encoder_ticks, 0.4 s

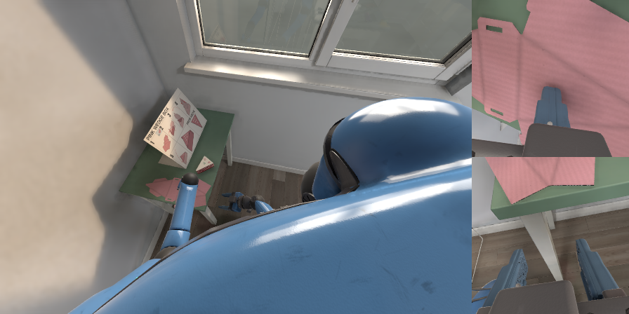R joints 0 -26 86 70 -41 -97, 330 -79 -8, 54 62 -57, 75 -66 0, 60. L joints -29 7 76 -21 -79 -9, 476 83 16, 23 26 -94, -61 -71 -35, 0. Torso joints 790. Base. Camera 88 -32 899, 44 -24 -86, -48 -88 0
2053,1752,3027,2841,1576,940,60,1718,2131,2912,1814,1146,1947,0,790,0,0,2048

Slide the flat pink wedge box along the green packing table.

2053,1752,3028,2840,1575,942,60,1711,2130,2915,1815,1142,1953,5,789,0,0,2048
